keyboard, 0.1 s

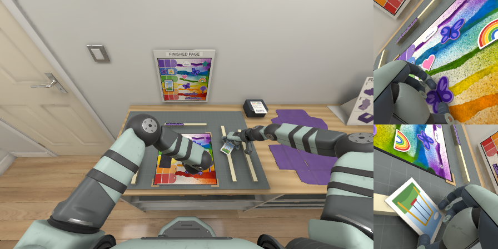R 243 658 401, 2 100 -2, -78 3 62, 29, tips 13 10 92, 13 68 91, 5 36 57, -8 34 51. L 4 673 311, 1 100 0, 35 0 -94, 15, tips 14 -20 91, 14 -58 91, 5 -38 53, -8 -36 47. Base. Head 0 50. Camera 682, 0 76 64, 100 0 0

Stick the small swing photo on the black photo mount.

R> r1 w1 x15 L> x15
